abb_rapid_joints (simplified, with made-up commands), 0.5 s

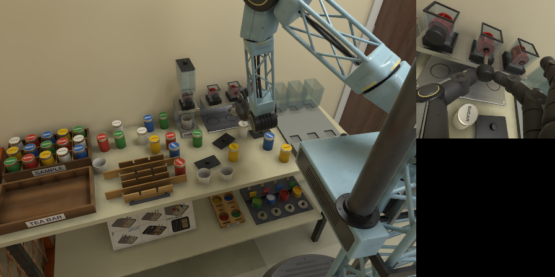R joints -42 57 -9 129 34 -68 79, 681 231 166, 92 -2 -39, 12 -93 34, 24, tips 0 -26 175, 30 95 176, 0 22 177, -30 94 176. Torso joints 609. Base. Camera -402 600 962, 73 -15 -66, -19 -98 1
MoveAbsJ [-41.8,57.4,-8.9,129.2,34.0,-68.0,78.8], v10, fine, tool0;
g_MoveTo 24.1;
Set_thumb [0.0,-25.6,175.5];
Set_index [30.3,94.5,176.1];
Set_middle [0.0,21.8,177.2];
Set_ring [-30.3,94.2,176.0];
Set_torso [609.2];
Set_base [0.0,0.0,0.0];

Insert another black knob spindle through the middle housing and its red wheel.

MoveAbsJ [-41.5,57.4,-9.0,128.2,33.8,-67.2,78.3], v20, fine, tool0;
g_MoveTo 9.1;
Set_thumb [0.0,-16.1,172.5];
Set_index [30.3,94.2,176.2];
Set_middle [0.0,7.9,172.6];
Set_ring [-30.3,94.3,176.0];
Set_base [0.1,0.0,0.0];
